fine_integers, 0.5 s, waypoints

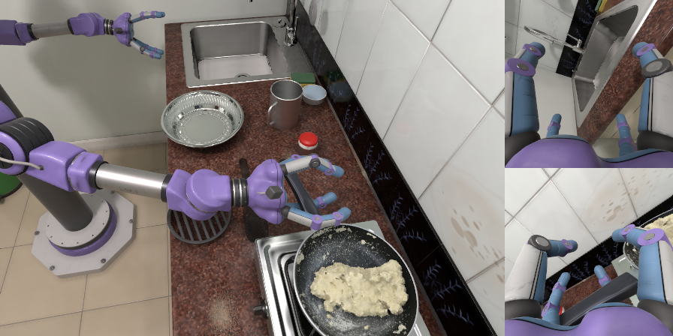R 870 -745 1073, 98 -20 -5, -8 -15 -99, 60, tips 0 -42 179, 70 0 179, -7 37 185, -70 -4 179. L 617 284 905, 96 -21 -20, -27 -91 -32, 195, tips 0 110 179, 110 0 179, 0 -110 179, -110 0 179. Camera 581 -1064 1634, 20 59 -78, 95 -31 2
86999,-74509,107331,-12792,13222,-14399,6006,0,-4229,17864,6956,-1,17870,-680,3737,18459,-7036,-384,17922,61685,28399,90465,-22909,6453,-19381,19540,0,10979,17881,10986,3,17877,3,-10986,17877,-10987,3,17877

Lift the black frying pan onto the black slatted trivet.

84022,-71664,107988,-13328,11529,-15613,4507,0,-4225,17868,6987,-1,17873,7,1658,17921,-7438,292,17882,61655,28436,90473,-22908,6447,-19388,19540,0,10980,17881,10987,3,17877,3,-10987,17877,-10987,3,17877
